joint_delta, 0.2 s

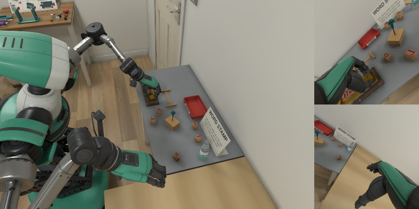R joints 105 83 -43 115 -92 95 -151, 490 -358 227, 0 0 -100, 100 0 0, 96, tips 15 -12 123, 21 106 124, 4 106 125, -13 107 122, -28 104 102. L joints 132 55 -107 122 67 -72 72, 557 151 43, -2 1 -100, -100 -1 2, 18, tips 16 -32 124, 23 -64 125, 6 -65 125, -10 -40 62, -21 -39 57. Torso joints 90. Camera 520 -605 765, 6 69 -72, 99 -10 -1

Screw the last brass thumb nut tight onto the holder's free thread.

R499501499500500499499500 L471564525473612642153485t500485495i499508498m500508497r500500497l501500499
